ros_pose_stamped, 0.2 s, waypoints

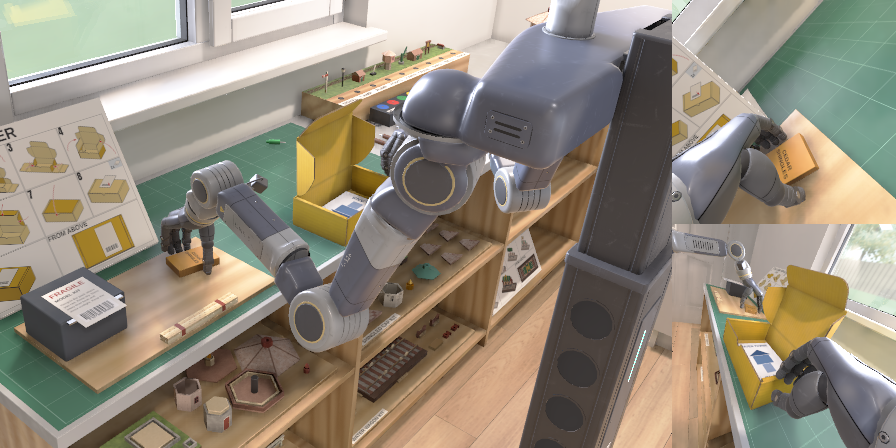R 463 -315 832, 0 50 -87, 62 68 39, 15, tips 15 32 124, 21 62 125, 4 62 125, -12 63 122, -27 65 109. L 587 173 784, 0 0 -100, -98 22 0, 72, tips 15 -3 125, 21 -90 126, 4 -91 125, -13 -91 121, -27 -89 109. Base. Camera -336 979 1572, 52 -69 -50, -78 -62 6
right_pose: {position: {x: 0.4629, y: -0.3155, z: 0.8317}, orientation: {x: -0.319, y: -0.912, z: -0.244, w: 0.085}}
right_gripper: {position: 0.0152}
right_thumb: {thumb_x: 0.0149, thumb_y: 0.0317, thumb_z: 0.1243}
right_index: {index_x: 0.0209, index_y: 0.0617, index_z: 0.1253}
right_middle: {middle_x: 0.0039, middle_y: 0.0620, middle_z: 0.1253}
right_ring: {ring_x: -0.0123, ring_y: 0.0627, ring_z: 0.1217}
right_little: {little_x: -0.0270, little_y: 0.0650, little_z: 0.1093}
left_pose: {position: {x: 0.5867, y: 0.1731, z: 0.7842}, orientation: {x: 0.624, y: -0.782, z: -0.001, w: 0.002}}
left_gripper: {position: 0.0721}
left_thumb: {thumb_x: 0.0151, thumb_y: -0.0034, thumb_z: 0.1248}
left_index: {index_x: 0.0210, index_y: -0.0902, index_z: 0.1256}
left_middle: {middle_x: 0.0041, middle_y: -0.0908, middle_z: 0.1253}
left_ring: {ring_x: -0.0126, ring_y: -0.0913, ring_z: 0.1212}
left_little: {little_x: -0.0268, little_y: -0.0890, little_z: 0.1091}
base: {forward: 0.0000, left: 0.0000, turn_left: 0.000}

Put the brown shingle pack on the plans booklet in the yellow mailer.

right_pose: {position: {x: 0.4626, y: -0.3148, z: 0.8228}, orientation: {x: -0.323, y: -0.912, z: -0.236, w: 0.089}}
right_gripper: {position: 0.0126}
right_thumb: {thumb_x: 0.0146, thumb_y: 0.0317, thumb_z: 0.1243}
right_index: {index_x: 0.0200, index_y: 0.0566, index_z: 0.1242}
right_middle: {middle_x: 0.0040, middle_y: 0.0617, middle_z: 0.1248}
right_ring: {ring_x: -0.0123, ring_y: 0.0629, ring_z: 0.1217}
right_little: {little_x: -0.0270, little_y: 0.0649, little_z: 0.1093}
left_pose: {position: {x: 0.5874, y: 0.1730, z: 0.7832}, orientation: {x: 0.624, y: -0.781, z: -0.001, w: 0.001}}
left_gripper: {position: 0.0725}
left_thumb: {thumb_x: 0.0152, thumb_y: -0.0037, thumb_z: 0.1246}
left_index: {index_x: 0.0209, index_y: -0.0902, index_z: 0.1255}
left_middle: {middle_x: 0.0041, middle_y: -0.0911, middle_z: 0.1253}
left_ring: {ring_x: -0.0126, ring_y: -0.0919, ring_z: 0.1212}
left_little: {little_x: -0.0277, little_y: -0.0922, little_z: 0.1084}
base: {forward: -0.0001, left: 0.0000, turn_left: 0.000}
